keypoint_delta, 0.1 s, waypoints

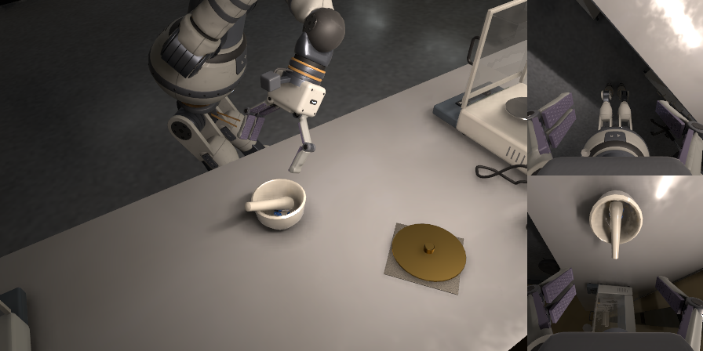R -42 478 551, -48 79 -39, 64 1 -77, 120. L 120 394 1025, 0 100 0, -31 0 -95, 120. Camera 659, -7 69 72, 99 11 0

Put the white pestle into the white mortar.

done
